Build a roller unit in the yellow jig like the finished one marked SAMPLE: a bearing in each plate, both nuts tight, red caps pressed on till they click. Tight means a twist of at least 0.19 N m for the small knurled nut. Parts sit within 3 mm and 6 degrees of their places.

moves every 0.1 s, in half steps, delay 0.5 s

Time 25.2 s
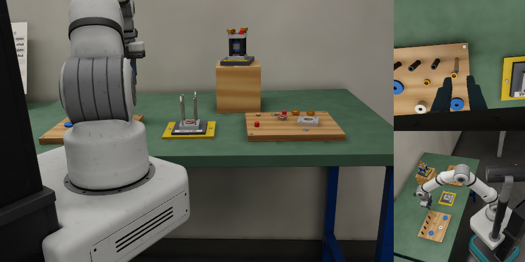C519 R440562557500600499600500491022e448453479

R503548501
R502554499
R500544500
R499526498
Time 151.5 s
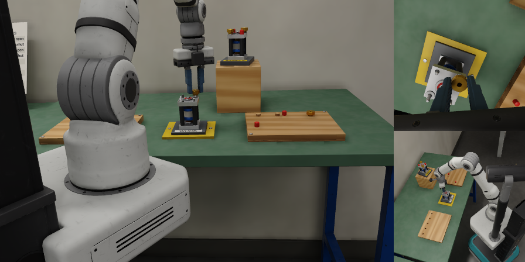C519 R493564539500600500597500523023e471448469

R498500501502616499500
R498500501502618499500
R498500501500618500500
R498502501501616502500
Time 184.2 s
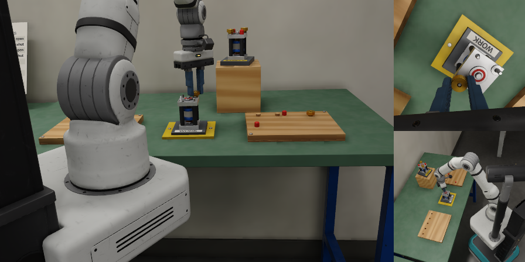C519 R493566539500600500413500451024e471448470

hold
hold
R500500500500522500500
R500500500500540500500
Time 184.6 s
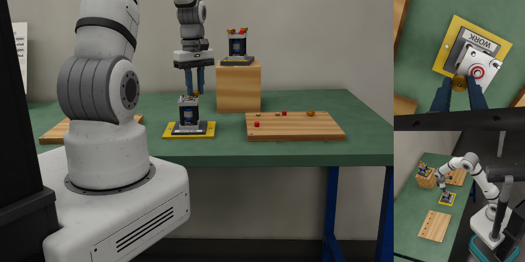C519 R493566539500600500409500459023e471448470

R500500500500540500500
R500500500500530500500
R500500500500520500500
R499500498500512500500
hold
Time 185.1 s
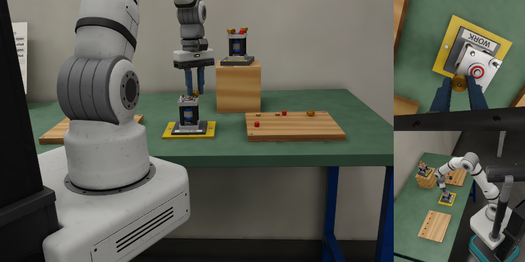C519 R493566539500600500407500464024e471448470

R499500498500504500500
hold
hold
R500500500500502500514
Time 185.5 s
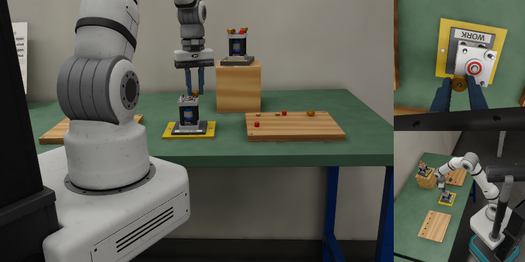C519 R493566539500600500401500486024e471448470

R500500500500502500510
hold
R500498500
hold
hold
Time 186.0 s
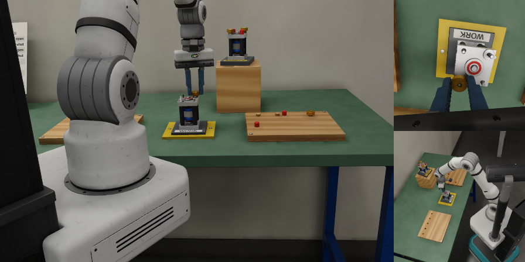C519 R493566539500600500401500488023e471448470

hold
hold
hold
R500486500
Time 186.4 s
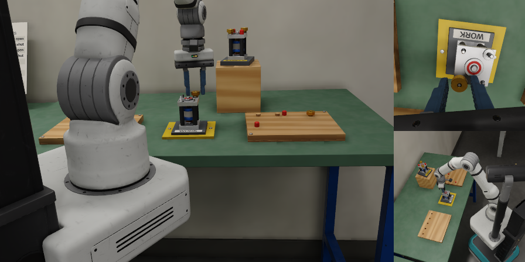C519 R493566539500600500401500489033e471448470

R504472500500496500500
R521462500500474500500
R538460501500452500503
R552472502500436500500
R561486502499426498500
R564498503499422498500
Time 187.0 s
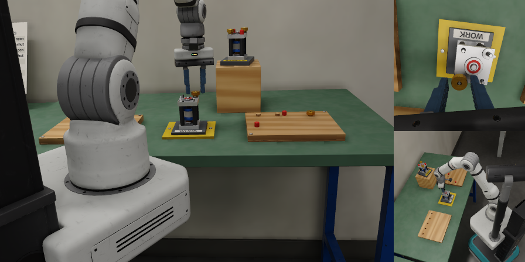C519 R493564539500600500401500489033e471448470

R565504504500420500500
R564506503500420500500
R564510503499422498500
R564512503499422498500
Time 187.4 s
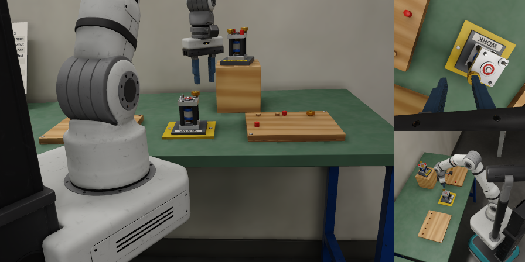C519 R502557539500600500412500453036e473447467

R562514504500420500500
R564514503500420500500
R564516503500422500500
R562516504499422498500
